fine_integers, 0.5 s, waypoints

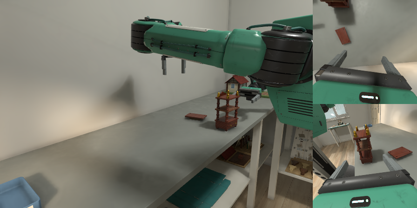R 496 -227 127, -17 95 -26, 98 17 1, 110. L 666 114 290, 0 0 -100, 0 100 0, 110. Base. Camera -189 743 371, 83 -50 -23, -52 -85 -3
49649,-22712,12670,-12454,-14993,-9703,11000,66573,11352,29014,24,-31397,-30,11000,0,0,0

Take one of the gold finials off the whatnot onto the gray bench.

48405,-16915,7335,-12485,-14907,-9662,11000,62017,5249,28038,-5458,-30915,-24,7000,6,-5,-2
